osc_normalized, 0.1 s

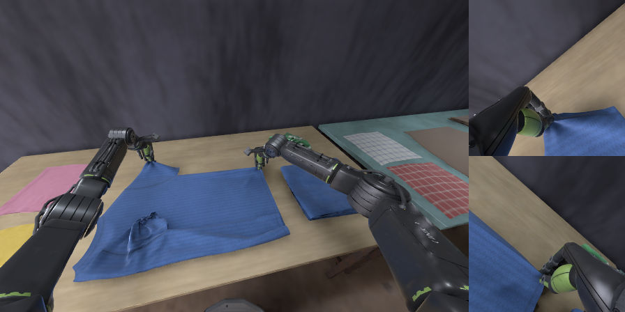R 657 -115 845, 0 -1 -100, 98 21 0, 0, tips 15 37 125, 21 50 126, 3 50 125, -12 47 122, -28 50 109. L 688 408 862, -2 0 -100, -98 -19 2, 0, tips 11 -44 122, 20 -43 123, 2 -52 126, -13 -47 121, -28 -49 109. Base. Head 0 40. Camera 110 1 1370, 76 0 -65, 0 -100 0

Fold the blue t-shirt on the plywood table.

[-0.015, -0.003, 0.018, 0.000, 0.000, 0.000, 1.00, 0.000, 0.000, 0.000, 0.000, 0.000, 0.000, 0.000, 0.000, 0.000, 0.000, 0.000, 0.000, 0.000, 0.000, 0.000, -0.030, -0.005, 0.065, 0.000, 0.000, 0.000, 1.00, 0.000, 0.000, 0.000, 0.000, 0.000, 0.000, 0.000, 0.000, 0.000, 0.000, 0.000, 0.000, 0.000, 0.000, 0.000, 0.000, 0.000, 0.000, 0.000, 0.000]
